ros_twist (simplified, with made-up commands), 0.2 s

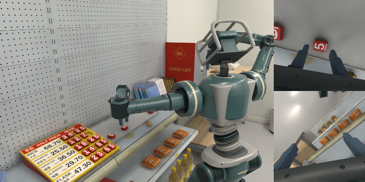R 347 -231 1262, 0 0 -100, 0 100 0, 110. L 378 431 980, 0 1 -100, 59 -81 0, 50. Base. Camera -777 798 1561, 89 -35 -30, -38 -92 -4

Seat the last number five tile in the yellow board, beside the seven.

right_twist: {linear: {x: 0.000, y: 0.000, z: 0.000}, angular: {x: 0.00, y: 0.00, z: 0.00}}
right_gripper: {position: 0.110}
left_twist: {linear: {x: 0.004, y: -0.014, z: -0.081}, angular: {x: -0.06, y: -0.02, z: 0.02}}
left_gripper: {position: 0.050}
cmd_vel: {linear: {x: 0.000, y: 0.000}, angular: {z: 0.00}}
